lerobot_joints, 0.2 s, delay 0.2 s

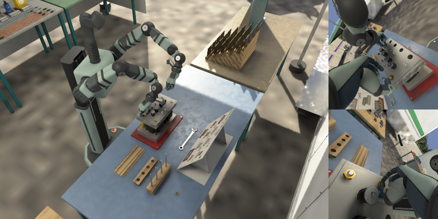R joints 132 -13 32 89 72 -66 106, 419 -133 200, 0 -1 -100, -67 -74 1, 5, tips 14 27 90, 16 52 92, 6 37 53, -8 35 47. L joints 132 18 35 79 0 -62 -89, 523 69 281, 0 0 -100, 21 98 0, 15, tips 14 -20 91, 14 -58 91, 5 -37 63, -8 -34 55. Torso joints 722. Base. Camera 885 -1115 1428, -22 64 -74, 95 31 -1
{"right_j1.pos": 132.2, "right_j2.pos": -13.4, "right_j3.pos": 32.3, "right_j4.pos": 89.1, "right_j5.pos": 71.9, "right_j6.pos": -66.4, "right_j7.pos": 106.3, "right_grip.pos": 7, "right_thumb_x.pos": 14.2, "right_thumb_y.pos": 27.0, "right_thumb_z.pos": 89.6, "right_index_x.pos": 15.9, "right_index_y.pos": 52.4, "right_index_z.pos": 91.9, "right_middle_x.pos": 5.5, "right_middle_y.pos": 37.5, "right_middle_z.pos": 53.1, "right_ring_x.pos": -8.2, "right_ring_y.pos": 34.9, "right_ring_z.pos": 47.5, "left_j1.pos": 131.6, "left_j2.pos": 18.3, "left_j3.pos": 35.1, "left_j4.pos": 79.3, "left_j5.pos": 0.0, "left_j6.pos": -61.5, "left_j7.pos": -89.0, "left_grip.pos": 18, "left_thumb_x.pos": 14.1, "left_thumb_y.pos": -20.3, "left_thumb_z.pos": 90.7, "left_index_x.pos": 14.1, "left_index_y.pos": -58.5, "left_index_z.pos": 91.5, "left_middle_x.pos": 5.2, "left_middle_y.pos": -36.5, "left_middle_z.pos": 62.5, "left_ring_x.pos": -8.3, "left_ring_y.pos": -34.0, "left_ring_z.pos": 55.2, "t1.pos": 722.2, "forward.pos": 0.0, "left.pos": 0.0, "turn_left.pos": 0.0}

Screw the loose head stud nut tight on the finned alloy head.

{"right_j1.pos": 131.7, "right_j2.pos": -12.7, "right_j3.pos": 32.3, "right_j4.pos": 88.3, "right_j5.pos": 72.3, "right_j6.pos": -67.1, "right_j7.pos": 107.4, "right_grip.pos": 10, "right_thumb_x.pos": 13.8, "right_thumb_y.pos": 24.2, "right_thumb_z.pos": 90.0, "right_index_x.pos": 15.8, "right_index_y.pos": 54.0, "right_index_z.pos": 91.9, "right_middle_x.pos": 5.5, "right_middle_y.pos": 37.1, "right_middle_z.pos": 53.4, "right_ring_x.pos": -8.2, "right_ring_y.pos": 34.5, "right_ring_z.pos": 48.1, "left_j1.pos": 131.6, "left_j2.pos": 18.3, "left_j3.pos": 35.1, "left_j4.pos": 79.3, "left_j5.pos": 0.0, "left_j6.pos": -61.5, "left_j7.pos": -89.0, "left_grip.pos": 18, "left_thumb_x.pos": 13.6, "left_thumb_y.pos": -20.2, "left_thumb_z.pos": 89.9, "left_index_x.pos": 14.1, "left_index_y.pos": -58.5, "left_index_z.pos": 92.1, "left_middle_x.pos": 5.2, "left_middle_y.pos": -36.6, "left_middle_z.pos": 62.7, "left_ring_x.pos": -8.3, "left_ring_y.pos": -34.0, "left_ring_z.pos": 54.6, "t1.pos": 722.2, "forward.pos": 0.1, "left.pos": 0.1, "turn_left.pos": 0.0}
